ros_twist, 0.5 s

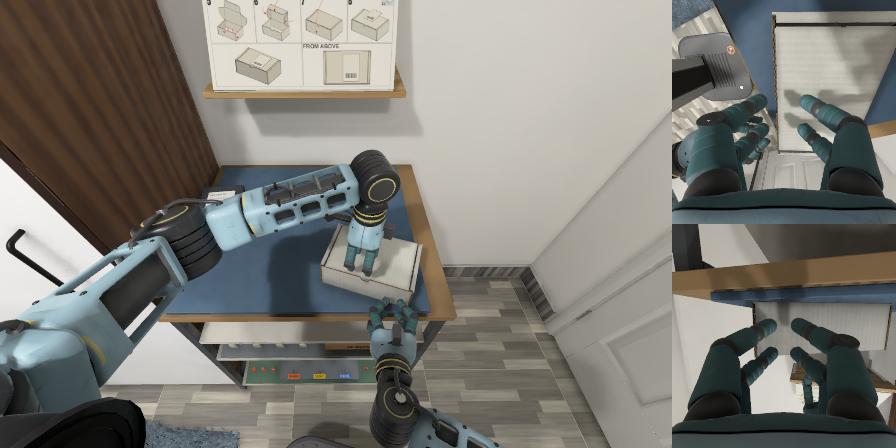R 425 -35 61, 93 6 -36, -7 100 0, 14, tips 18 -15 131, 19 15 131, -19 15 131, -19 -15 131. L 486 46 140, -3 0 -100, 99 -10 -3, 32, tips 18 23 131, 19 -25 131, -19 -25 131, -19 24 131. Base. Head 14 48. Camera 130 17 647, 65 16 -74, 24 -97 0

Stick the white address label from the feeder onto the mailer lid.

right_twist: {linear: {x: -0.004, y: 0.001, z: 0.002}, angular: {x: 0.00, y: 0.00, z: 0.00}}
right_gripper: {position: 0.014}
right_thumb: {thumb_x: 0.000, thumb_y: 0.000, thumb_z: 0.000}
right_index: {index_x: 0.000, index_y: 0.000, index_z: 0.000}
right_middle: {middle_x: 0.000, middle_y: 0.000, middle_z: 0.000}
right_ring: {ring_x: 0.000, ring_y: 0.000, ring_z: 0.000}
left_twist: {linear: {x: 0.001, y: 0.268, z: -0.012}, angular: {x: 0.04, y: -0.21, z: 0.07}}
left_gripper: {position: 0.028}
left_thumb: {thumb_x: 0.000, thumb_y: 0.000, thumb_z: 0.000}
left_index: {index_x: 0.000, index_y: 0.001, index_z: -0.001}
left_middle: {middle_x: 0.000, middle_y: 0.001, middle_z: -0.001}
left_ring: {ring_x: 0.000, ring_y: -0.001, ring_z: 0.000}
cmd_vel: {linear: {x: 0.000, y: 0.000}, angular: {z: 0.000}}
head: {pan: 0.00, tilt: 0.00}
